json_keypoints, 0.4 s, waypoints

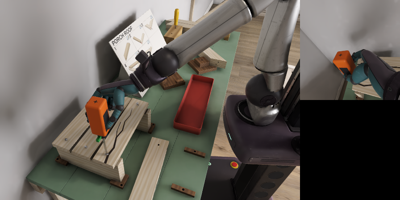R 571 206 281, 28 77 -58, 94 -34 0, 36, tips 15 21 124, 24 71 125, 6 73 125, -10 43 56, -22 42 51. Base. Camera 420 599 721, 3 -74 -67, -100 -5 0
{"arm": {"points": [537.1, 113.7, 350.0, 544.4, 215.5, 280.9, 597.3, 196.2, 281.0], "thumb": [15.2, 20.6, 124.2], "index": [23.6, 71.2, 125.0], "middle": [6.4, 72.6, 125.3], "ring": [-10.1, 43.2, 55.8], "little": [-21.8, 41.7, 51.1]}, "base": [0.0, 0.0, 0.000]}

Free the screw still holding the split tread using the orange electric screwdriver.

{"arm": {"points": [537.1, 113.4, 348.6, 551.4, 212.6, 279.6, 590.4, 198.4, 279.6], "thumb": [17.7, 51.5, 114.3], "index": [22.3, 55.9, 121.0], "middle": [5.4, 57.4, 119.7], "ring": [-10.2, 43.5, 55.6], "little": [-21.1, 40.8, 52.0]}}
